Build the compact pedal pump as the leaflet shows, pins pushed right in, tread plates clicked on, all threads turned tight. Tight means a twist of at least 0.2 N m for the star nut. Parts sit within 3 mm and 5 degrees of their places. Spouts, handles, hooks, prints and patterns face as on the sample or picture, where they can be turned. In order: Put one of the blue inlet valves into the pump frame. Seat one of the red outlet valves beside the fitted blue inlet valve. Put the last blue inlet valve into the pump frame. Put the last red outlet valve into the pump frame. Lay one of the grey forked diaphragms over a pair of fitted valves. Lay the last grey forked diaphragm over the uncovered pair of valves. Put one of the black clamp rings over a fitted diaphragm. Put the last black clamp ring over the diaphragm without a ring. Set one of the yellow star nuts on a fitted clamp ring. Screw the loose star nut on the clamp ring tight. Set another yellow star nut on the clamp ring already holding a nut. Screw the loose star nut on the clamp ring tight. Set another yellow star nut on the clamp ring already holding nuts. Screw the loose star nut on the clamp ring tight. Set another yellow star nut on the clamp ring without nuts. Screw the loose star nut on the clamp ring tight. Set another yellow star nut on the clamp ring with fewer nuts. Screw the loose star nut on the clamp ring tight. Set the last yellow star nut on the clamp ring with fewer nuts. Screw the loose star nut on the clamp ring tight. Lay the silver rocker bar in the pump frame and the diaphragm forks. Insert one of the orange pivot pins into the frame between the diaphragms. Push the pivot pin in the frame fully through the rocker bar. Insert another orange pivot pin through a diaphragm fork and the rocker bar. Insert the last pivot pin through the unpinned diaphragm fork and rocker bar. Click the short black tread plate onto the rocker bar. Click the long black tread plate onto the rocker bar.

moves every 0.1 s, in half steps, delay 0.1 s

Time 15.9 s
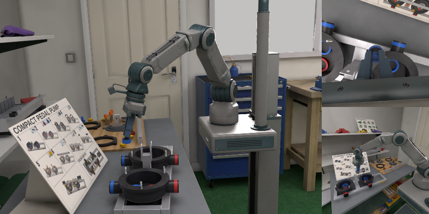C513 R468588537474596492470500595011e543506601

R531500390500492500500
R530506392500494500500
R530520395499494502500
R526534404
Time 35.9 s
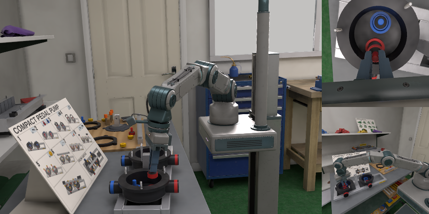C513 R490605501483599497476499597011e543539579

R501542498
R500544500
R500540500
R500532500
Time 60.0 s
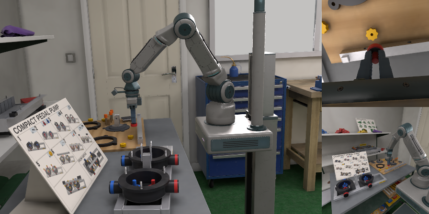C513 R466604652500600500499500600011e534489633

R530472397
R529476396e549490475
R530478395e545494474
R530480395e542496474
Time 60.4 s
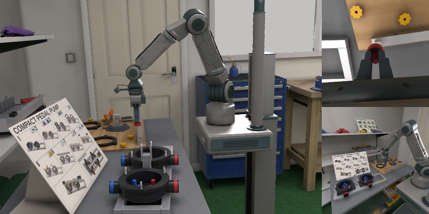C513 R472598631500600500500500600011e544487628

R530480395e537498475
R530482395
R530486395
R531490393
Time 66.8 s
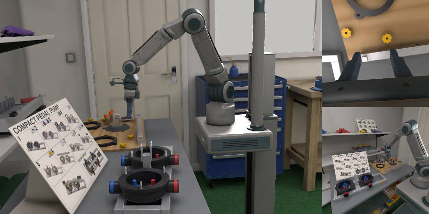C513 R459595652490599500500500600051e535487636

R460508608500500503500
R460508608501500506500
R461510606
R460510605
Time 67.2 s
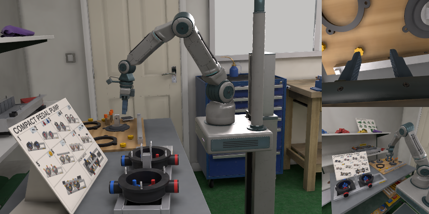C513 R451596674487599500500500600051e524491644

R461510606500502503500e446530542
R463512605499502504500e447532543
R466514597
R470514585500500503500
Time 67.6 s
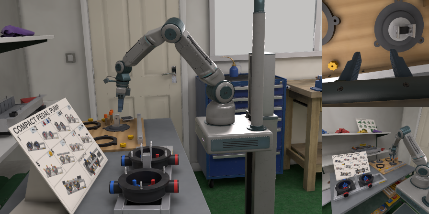C513 R443599696485599500501500600051e513497653

R478514561
R485510539
R491506518
R498502506502500501500
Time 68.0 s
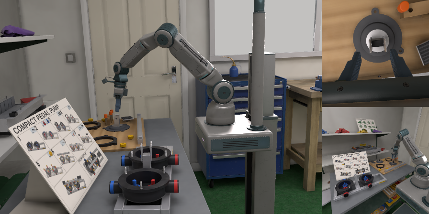C513 R439601707485599500501500600051e508501659

hold
hold
R498512499
R496528499
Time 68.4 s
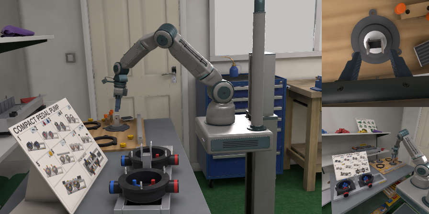C513 R439601708484599500501500600051e508501659

R494546498
R493554500
R494550501
R494540501
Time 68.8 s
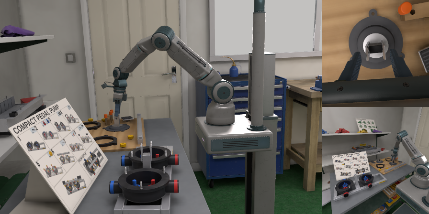C513 R437611707485599500501500600051e504506660

R497526500
R497516500
R498508499
hold
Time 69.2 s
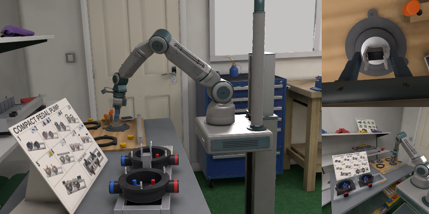C513 R437616707484599501501500600051e502508661

hold
R500500500500500500460
R500500500500500500460
R500500500500500500465
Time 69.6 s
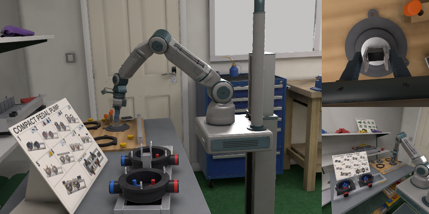C513 R437616707484599501501500600035e502508661

hold
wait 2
R500482500
R501466498500498500500
R504452488500496500500e519480485
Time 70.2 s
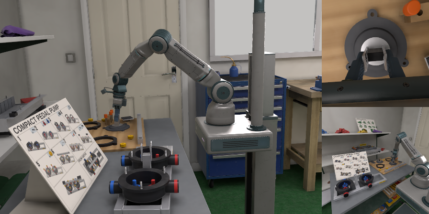C513 R437613707484599501501500600036e503506660

R508450473500494500500
R512450444500490500500
R518450421500488500500
R521454403501484498500
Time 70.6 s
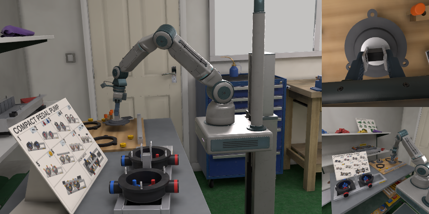C513 R439604697485599499494500600036e510500654

R523456394501482498500
R524460393501480498500e554466453
R527460392500480497500
R527464389500480497500
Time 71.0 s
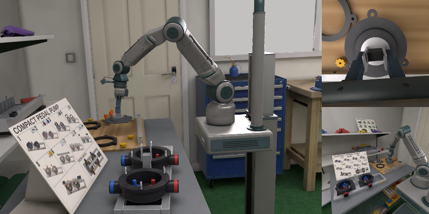C513 R444596675486599498481499598036e521492645

R524464390501480498500
R527466389500478500500
R525466388500478500500
R527468389500478497500
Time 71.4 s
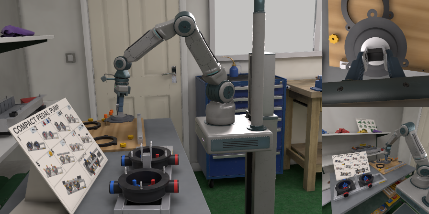C513 R449589653487599497466499594036e532487640

R525470388500476497500e537490475
R525470388498476499500e534492475
R525470388500476500500
R527470389500476500500
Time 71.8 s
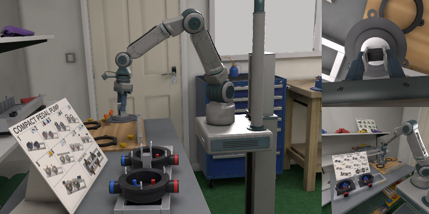C513 R454583630489599495451499587036e540485635

R525472388498476499500
R527472389498476499500
R525472388500474500500
R528472388500474500500
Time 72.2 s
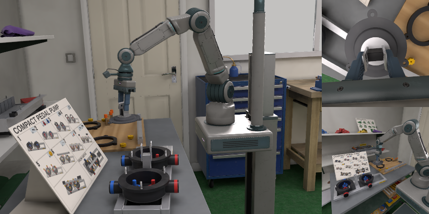C513 R459578607491599493436499577036e543485631

R527472389498476499500
R525474388498476499500e505512464
R525476388498474499500e504516458
R526476387500474500500
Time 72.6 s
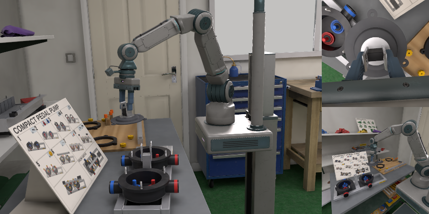C513 R464573583493599491423500564036e545488624

R527476389499476502500
R527476389497476500500
R528478388497476500500
R526480387498476499500
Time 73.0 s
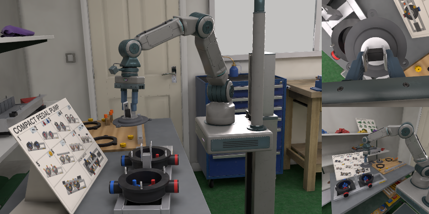C513 R470568560495599489413501550036e544492616

R526482387499478502500
R525484388497478500500
R528488388497478500500
R527494389497478500500
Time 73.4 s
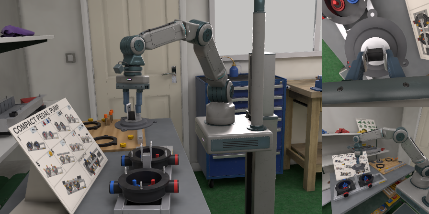C513 R475565537496599488406501535036e540501605

R526500387499478502500e481574433
R525512388497480500500e476590429
R524526393497480500500
R520550407496480502500
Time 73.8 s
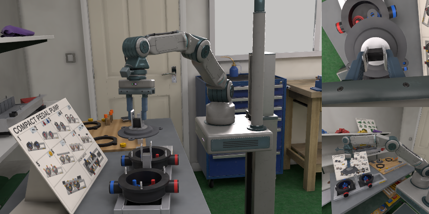C513 R480568514498599487402501521036e535519591

R515570424496482502500
R513582447497484500500
R506582469499486502500
R503564487499490502500
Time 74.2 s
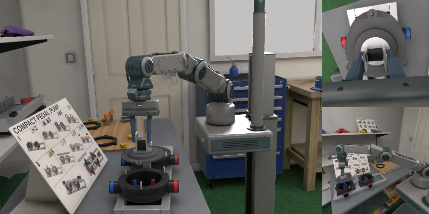C513 R483585501499599485400500509036e532535584

R502542497499494502500
R500518500
hold
R500496503
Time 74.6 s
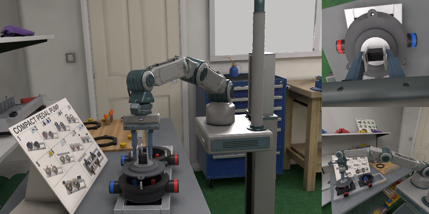C513 R483591501499599485400500506036e533535583

hold
hold
R498504499498498499500
R497514498
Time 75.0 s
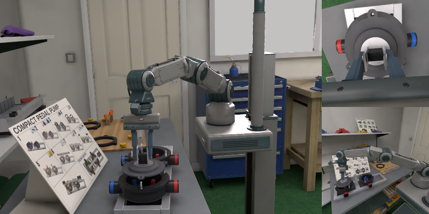C513 R483591501499599484400500506036e533535583

R498520499
R500520500
R502520501
R502524501
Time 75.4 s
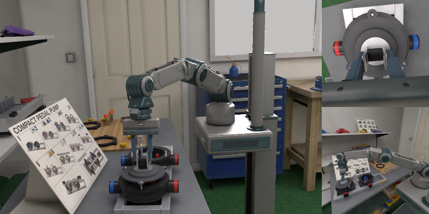C513 R483596501499599484400500505036e532536583

R502522501
R500514500
hold
hold
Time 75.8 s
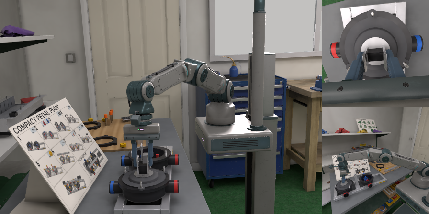C513 R483599500499599484400500505036e533536582

hold
R499502502500500500510
hold
R500500500
hold
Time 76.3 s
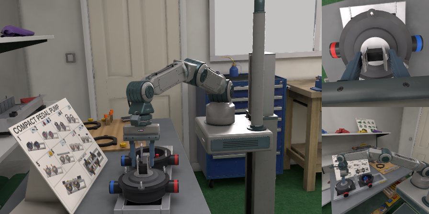C513 R483600501499599484400500505046e533536583

hold
hold
R502482504
R501464508
R497450513500502500500
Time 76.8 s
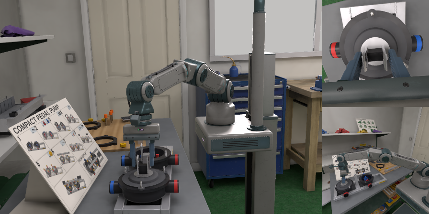C513 R483598501499599484400500505046e533534583

R493448520500506500500
R481450538501514498500
R471454561502520497500
R455458582504528498500
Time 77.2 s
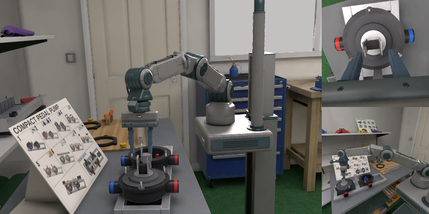C513 R480587507499599485401501512046e533526588

R447462593505532496500
R443466598505536496500e498450539
R444470600505538496500
R442472602506540499500
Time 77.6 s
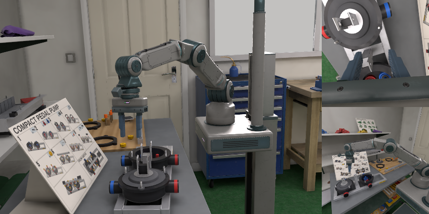C513 R470580526498599488406502535046e533515596

R442476602506540499500
R441478601506542499500
R441480601507542498503
R441480601506544499500
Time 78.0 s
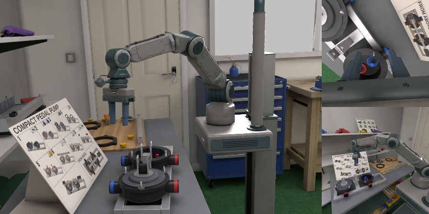C513 R458575546496600493421501561046e530508604

R441484604506546499500
R441486604504546501500e483492522
R440486602504546501500e481498521
R440488602504546501500e477500520
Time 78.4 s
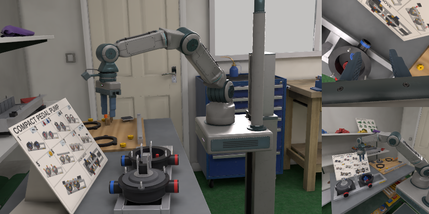C513 R446572567495600497444499583049e527506609

R440490602506548502503
R441494604505548504500
R440494602505548504500
R441496604504548505500
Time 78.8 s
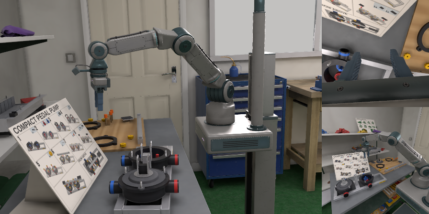C513 R433570588493600503475496597052e520507614

R440498602504548505500
R440502602504546505500
R440504602504546505500
R438508604502546507500
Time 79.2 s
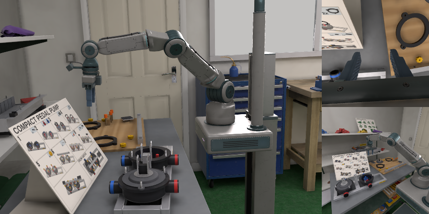C513 R421570610492599508509493599052e512511619

R441508604502546507500
R441514604502544507500e450542532
R441518601503544510500
R440524598503542510500
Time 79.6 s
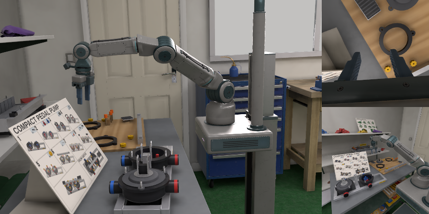C513 R409572631490599513541492591052e501519627

R442528599503540510500
R443540598501540508500
R445548592501538508500
R450562585501536508500
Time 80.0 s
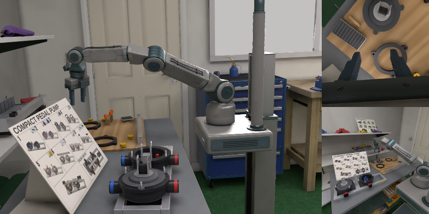C513 R397579651489598517566494575052e490531638

R455572576500534510500
R466582557500530510500
R478580536501526508500
R489566517501520506500
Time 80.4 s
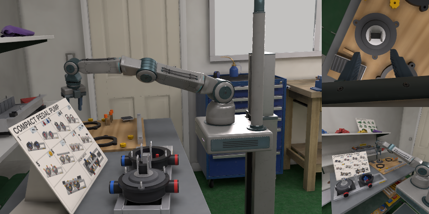C513 R389594665487597520582498557052e484543646

R494546508500512503500
R498524503500506503500
hold
hold
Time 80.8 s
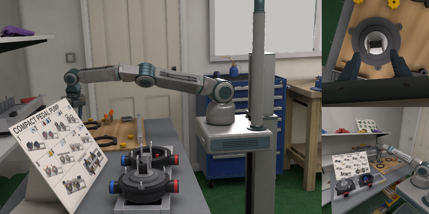C513 R387603667487597522586500550052e483545645

hold
R499510504
R497524508501498498500
R494542511
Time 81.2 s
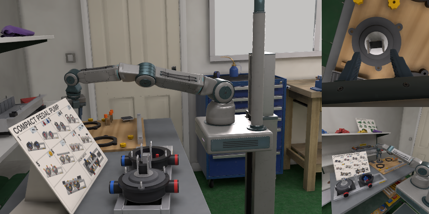C513 R387604667487597522586500551052e483546645

R492552514
R493550512
R494540511
R495524506
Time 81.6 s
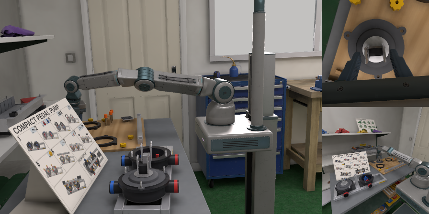C513 R386613670487597522586499551052e481552647

R499514504
R499506502
R500502500
hold
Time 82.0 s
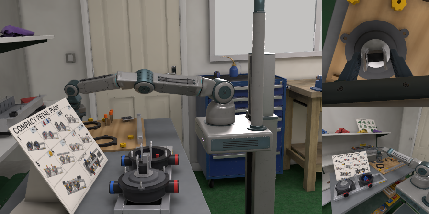C513 R386616670487597522586499551052e480553648

R500500500500500500460
R500498500500500500460
R500500500500500500465
hold
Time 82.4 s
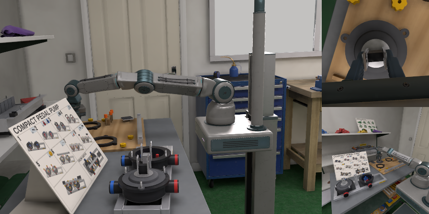C513 R386616670487597522586499551036e481553648

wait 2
R500484500
R500464500500498500500
R503436500500490497500
R508414493499480494500
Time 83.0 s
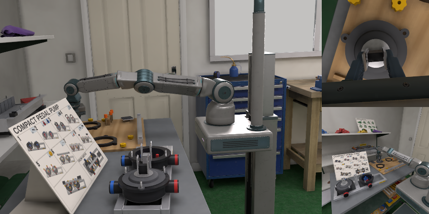C513 R385612670487597522585499552036e481551649

R515400484498470493500
R525396471496464492500
R538402456497460490500e531424463
R547412445497456490500e540418448
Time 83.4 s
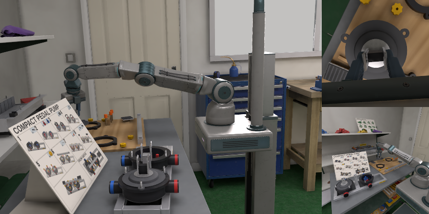C513 R389593666488598517572496570036e485539647

R557426435497454490500e553412440
R565436429496452492500
R571450423496452492500
R573460417496450492500
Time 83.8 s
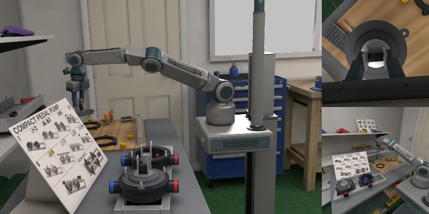C513 R401578653489599511544495589036e497520635

R574472416496448492500
R574478416495448494500
R577486415495446494500
R577490415494446495500
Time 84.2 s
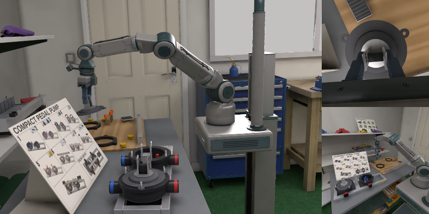C513 R416574635491600504509496600036e511506628

R576496414495446496500
R574498416494446498500
R577502415494446498500e557464491
R577504415494446498500
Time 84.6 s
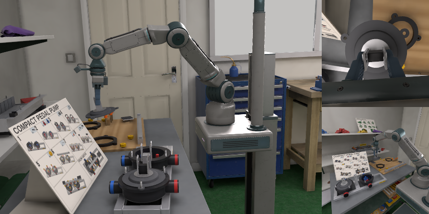C513 R432573618493600497470500595036e524497627

R576508414493446500500
R574510416492446501500
R576514417492446501500
R577516415493448502500
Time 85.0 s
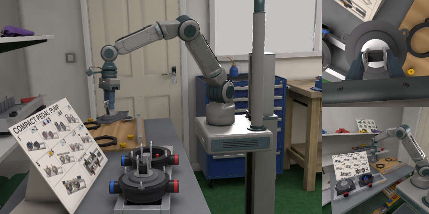C513 R447576600495599490436505576036e533492627

R576518414492450504500
R576518417492450504500
R575520419494452505500
R573522417492454507500
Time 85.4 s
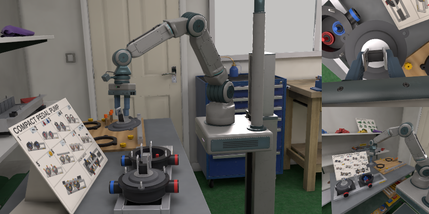C513 R463580583497598483412506548036e539489627

R574526416492456507500e522496484
R573526420492458507500e520500480
R569528427494464505500
R559526436494470505500
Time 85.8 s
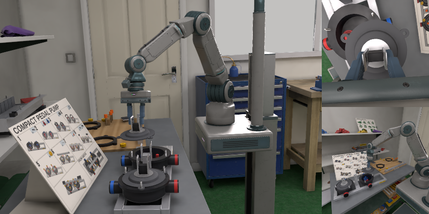C513 R478586566498597477402502519036e543489624

R541522456496478505500
R527514471498486503500
R513506487
hold
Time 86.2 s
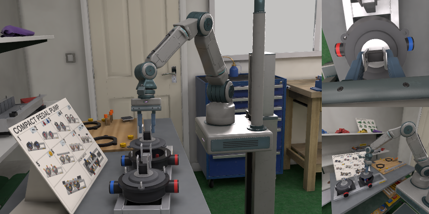C513 R486591557499597475400500505036e544489622

R500498503
hold
R500500500
R502506501
